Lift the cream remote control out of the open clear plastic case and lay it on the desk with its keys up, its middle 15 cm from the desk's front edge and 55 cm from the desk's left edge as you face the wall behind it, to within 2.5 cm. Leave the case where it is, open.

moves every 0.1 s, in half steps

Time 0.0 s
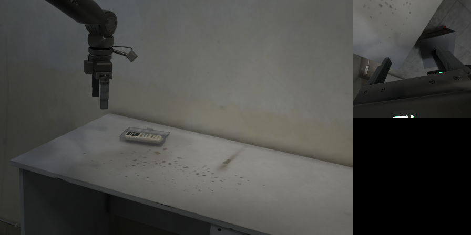C518 R451626660500600500532500405110e392523591

R500500500500500500460
R505504515500504500460
R513510536500508500460
R521520563500512500500
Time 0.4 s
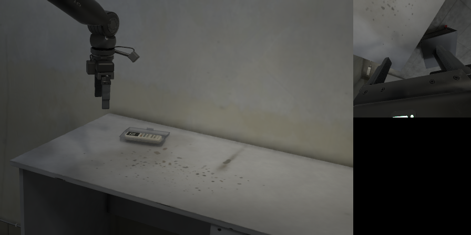C518 R453628665500600500528500404109e394525594

R530528583500514500500
R533536599500516500460
R536538602500516500460
R535538605502518499465
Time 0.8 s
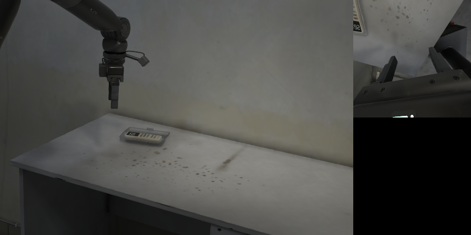C518 R460635685500600499517499402073e404533610

R537540604502518499500
R537542604502518499500
R536544602500518500500
R534546601500518500500
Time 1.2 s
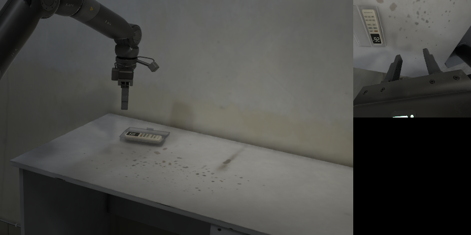C518 R467644707500600499504499400052e412548628

R534550601502518499500
R535552600502518499500
R536554598502518499500
R533554590502518499500
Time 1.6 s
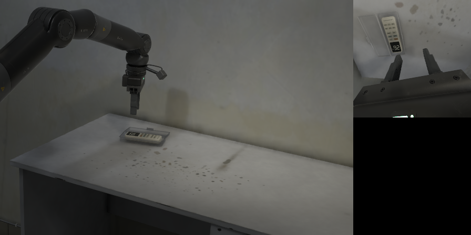C518 R474654727499600500491500400052e419570644

R528552579502516499500
R524548564500514500500
R518540551500514500500
R512526532501510497500
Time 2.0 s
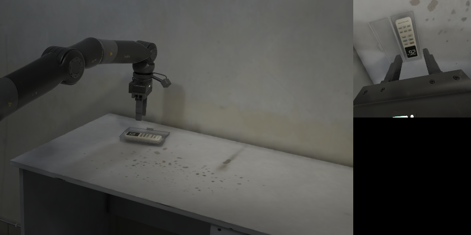C518 R478664740499600499481499402052e425599654

hold
R502498504
hold
R500500500
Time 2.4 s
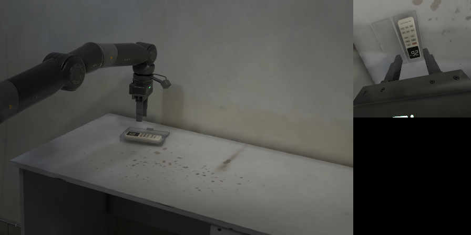C518 R479664740500600500480500402052e425603655

R504512498
R512532497
R514548498501502502500
R508552499
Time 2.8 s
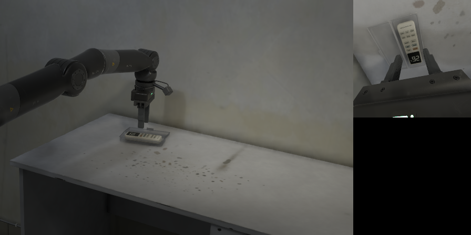C518 R481672740500600500479500402052e426607656

R503548501500502500500
R500542500
R500534500
R500522500
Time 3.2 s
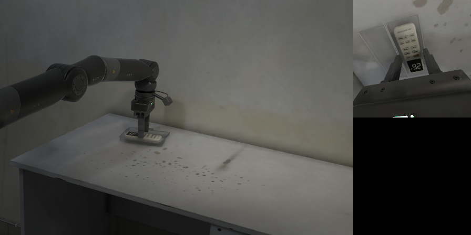C518 R481680740500600500479500402052e427611656

R500514500
hold
hold
R500500500500500500478
hold
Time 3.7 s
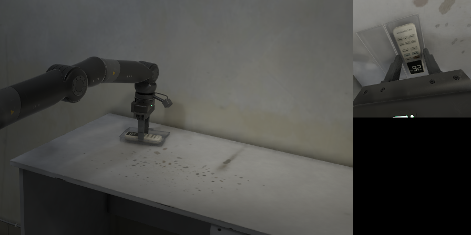C518 R481681740500600500479500402052e427612656

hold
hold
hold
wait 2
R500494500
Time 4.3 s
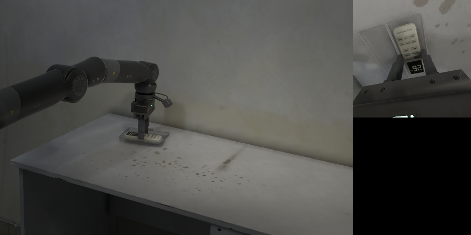C518 R481681740500600500479500402043e427612656

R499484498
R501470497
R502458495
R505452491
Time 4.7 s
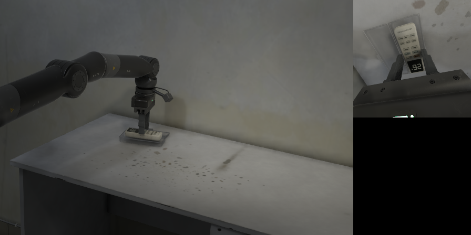C518 R481674739500600500479500402044e427609656

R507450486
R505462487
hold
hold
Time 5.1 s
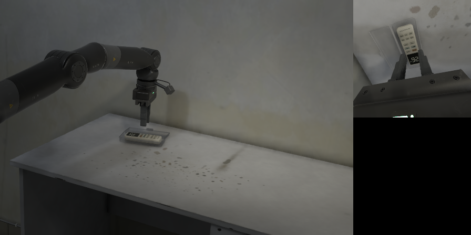C518 R482668737500600500479500402030e427601654

R500500500
hold
R500502500500500500522
R499506503
R497512503
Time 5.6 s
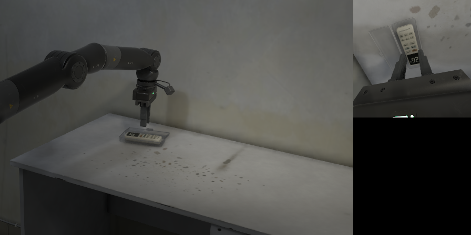C518 R482669738500600500479500402030e427602654

R495516504500498500500
R495520504
R496524506
R497528503
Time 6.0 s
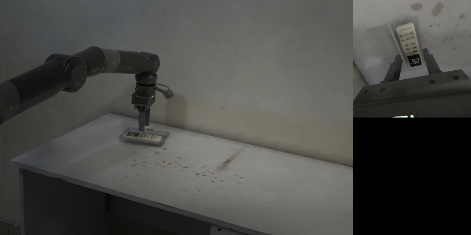C518 R481673739500600500479500402052e426605655

R498530501
R498528501
R501524502
R500518500
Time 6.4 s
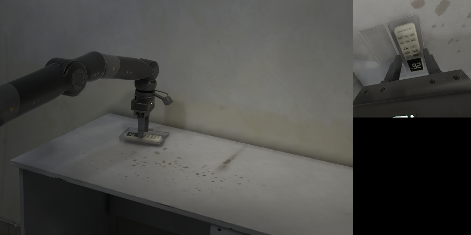C518 R481679739500600500479500402052e427608655

R500514500
R500508500
hold
hold
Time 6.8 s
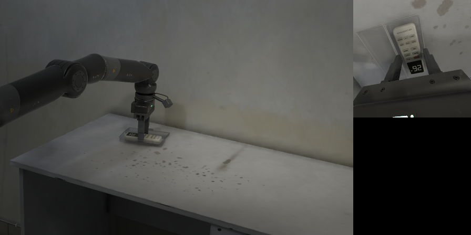C518 R481681739500600500479500402052e427609656

hold
R500500500500500500488
hold
hold
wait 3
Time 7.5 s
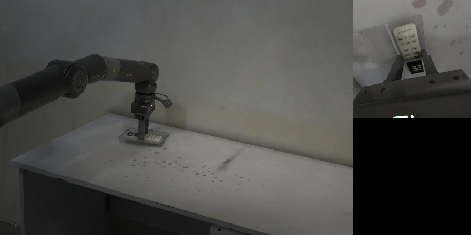C518 R481681739500600500479500402043e427609656

R499500498500500500495
hold
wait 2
R500496500
R500488500
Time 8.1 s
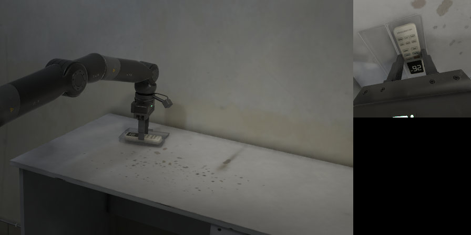C518 R481681739500600500479500402043e427608655

R500480500
R500472500
R502466499
R501462497
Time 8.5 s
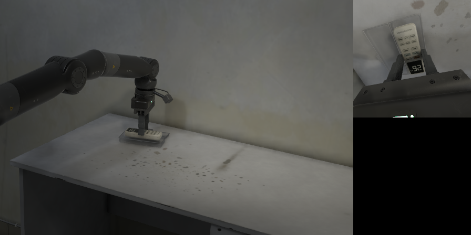C518 R481676739500600500479500402043e426605655

R504460489
R505460487
R506472489
hold
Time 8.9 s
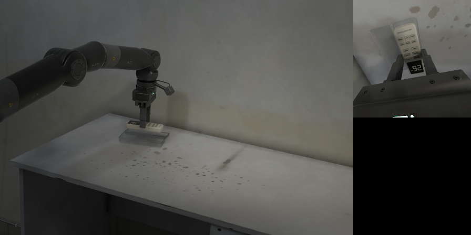C518 R482668737500600500480500402043e426599654

hold
hold
R508496479
R518492457
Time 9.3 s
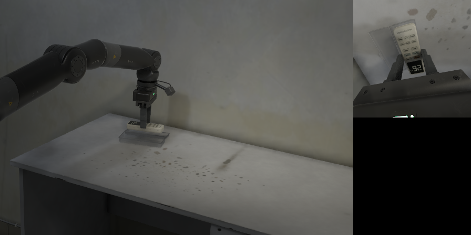C518 R483668734500600500479500402043e426597653

R531486432
R535488417
R541486403
R542490401
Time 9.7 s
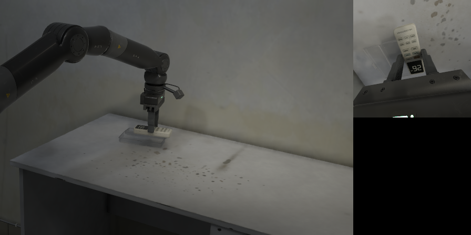C518 R491666716500600500479500402043e429580644

R543492398
R543494398
R543494400
R543498400
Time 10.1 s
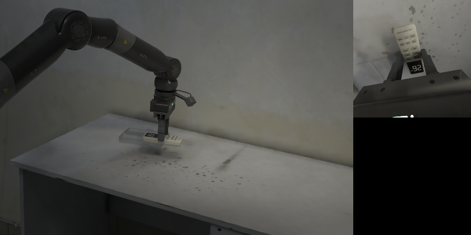C518 R500665696500600500479500402043e432568633

R543500400
R543502398
R543506400
R544510402
